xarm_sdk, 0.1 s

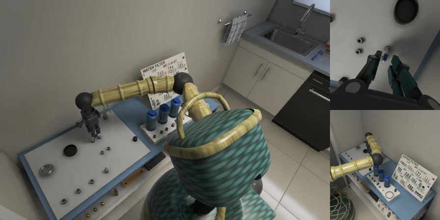R 683 187 102, -1 0 -100, 96 28 -1, 28. Camera -1 203 986, 56 -39 -73, -46 -88 11
arm.set_servo_cartesian([682.6, 186.8, 102.1, -179.7, 0.0, 106.1])
arm.set_gripper_position(215)

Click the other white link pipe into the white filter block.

arm.set_servo_cartesian([682.8, 186.6, 96.9, -179.7, 0.0, 106.1])
